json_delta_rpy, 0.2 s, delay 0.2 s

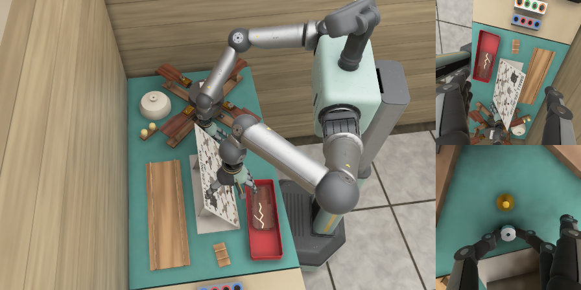R 537 -87 21, -6 -2 -100, -100 -5 6, 21, tips 0 -20 144, 23 91 139, 0 18 146, -23 92 138. L 407 383 441, 0 0 -100, 94 35 0, 126, tips 0 76 145, 23 -74 147, 0 -74 147, -23 -74 147. Base. Camera 393 962 1565, 5 -55 -83, -100 -9 0

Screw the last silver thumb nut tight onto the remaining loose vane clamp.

{"right": {"position": {"x": 0.6, "y": -0.9, "z": 18.1}, "grip": 0.05, "index": {"index_x": 0.0, "index_y": -4.5, "index_z": 3.0}, "ring": {"ring_x": 0.0, "ring_y": -5.5, "ring_z": 2.6}}}
